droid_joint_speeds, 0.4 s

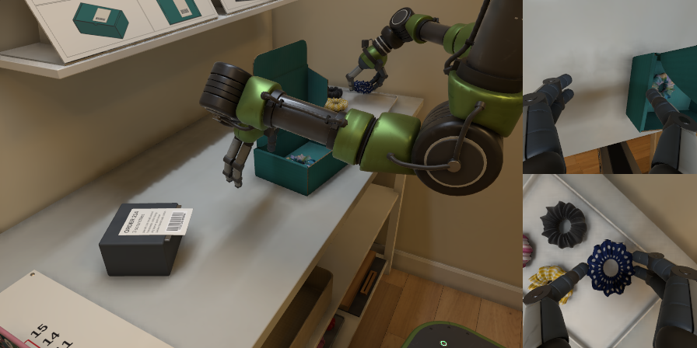R joints 27 20 71 42 -69 76, 647 -439 833, 36 -21 -91, -51 -86 0, 59, tips 0 -38 142, 12 38 143, -12 38 143. L joints 15 2 99 54 -96 81, 525 214 874, 27 -19 -95, 3 -98 20, 105, tips 0 62 145, 12 -60 147, -12 -60 147. Torso joints 671. Base. Camera -5 747 1289, 59 -62 -51, -74 -67 -4

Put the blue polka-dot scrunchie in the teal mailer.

[-0.28, -0.53, 0.82, -0.21, -0.05, 0.42, 0.67, 0.000, 0.000, 0.000, 0.000, 0.000, 0.000, 0.000, 0.000, 0.000, 0.00, 0.00, 0.00, 0.00, 0.00, 0.00, 0.16, 0.000, 0.000, 0.000, 0.000, 0.000, 0.000, 0.000, 0.000, 0.000, 0.000, 0.000, 0.000, 0.000]
